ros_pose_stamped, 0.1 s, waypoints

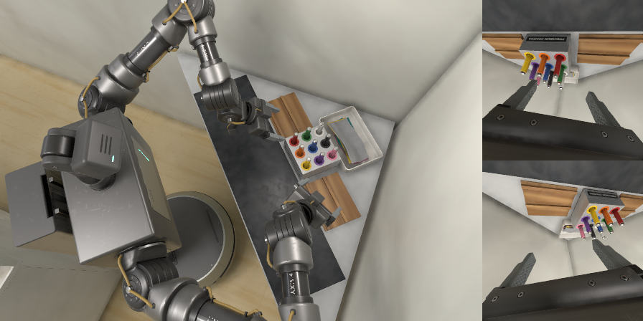R 561 -203 1052, 65 26 -71, -37 93 0, 110. L 552 75 1015, 68 -19 -70, 27 96 1, 95. Base. Camera 308 -351 1969, 8 35 -93, 93 -37 -6
right_pose: {position: {x: 0.5613, y: -0.2035, z: 1.0524}, orientation: {x: -0.176, y: 0.907, z: 0.073, w: 0.375}}
right_gripper: {position: 0.1100}
left_pose: {position: {x: 0.5516, y: 0.0745, z: 1.0153}, orientation: {x: 0.128, y: 0.914, z: -0.050, w: 0.382}}
left_gripper: {position: 0.0949}
base: {forward: 0.0000, left: 0.0000, turn_left: 0.000}

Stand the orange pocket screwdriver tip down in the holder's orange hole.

right_pose: {position: {x: 0.5613, y: -0.2029, z: 1.0525}, orientation: {x: -0.176, y: 0.907, z: 0.072, w: 0.375}}
left_pose: {position: {x: 0.5511, y: 0.0910, z: 1.0224}, orientation: {x: 0.111, y: 0.916, z: -0.043, w: 0.382}}
left_gripper: {position: 0.1100}
base: {forward: 0.0004, left: 0.0000, turn_left: 0.000}
